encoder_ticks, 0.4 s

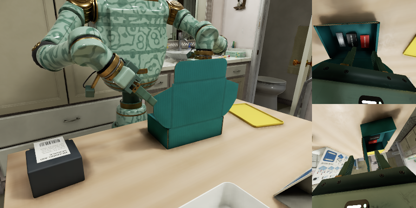R joints 50 35 -34 75 122 -101 -36, 544 -191 193, 4 72 -70, -100 6 0, 61. L joints 61 22 -63 94 100 -121 83, 476 77 156, 5 -9 -99, 34 94 -6, 46. Torso joints 388. Base. Camera 1047 -461 372, -81 49 -33, 51 86 0
2616,2442,1666,2904,3432,897,1642,61,2740,2294,1331,3120,3182,677,2987,46,388,0,0,2048

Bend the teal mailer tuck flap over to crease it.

2592,2389,1659,2881,3363,951,1610,57,2707,2369,1461,3293,3212,706,2582,46,388,0,0,2048
